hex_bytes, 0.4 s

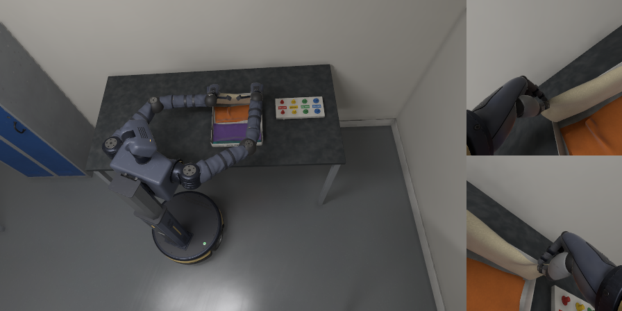R -17 1604 1265, 0 95 31, 3 -31 95, 0, tips 13 33 124, 18 44 123, 6 45 62, -10 43 56, -22 42 51. L -244 1589 1259, 1 95 31, -2 31 -95, 0, tips 16 -48 124, 15 -63 125, 6 -45 63, -10 -43 56, -22 -42 51. Base. Camera 1734, -8 88 46, 100 9 0

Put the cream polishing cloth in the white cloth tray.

7FC7218598407F27F8FF88008008008008008008008008008008008008008008008039058617D67FF800FFF800800800800800800800800800800800800800800800800800800
